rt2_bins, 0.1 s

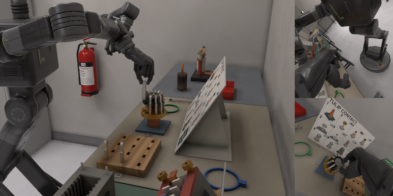R 489 -81 1100, 2 0 -100, 96 -28 2, 4, tips 16 34 124, 16 60 125, 6 45 63, -10 43 56, -22 41 51. L 339 171 1152, 0 0 -100, 51 86 0, 30, tips 16 -16 107, 16 -78 108, 6 -43 74, -10 -40 66, -21 -39 59. Base. Camera 554 -1136 1430, -5 93 -36, 100 5 -1

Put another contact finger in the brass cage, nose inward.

0 128 128 120 128 128 129 255 128 128 128 128 128 128 128 128 128 128 128 128 128 128 128 128 128 128 128 128 128 176 128 128 128 128 128 128 128 128 128 128 128 128 128 128 128 128 128 128
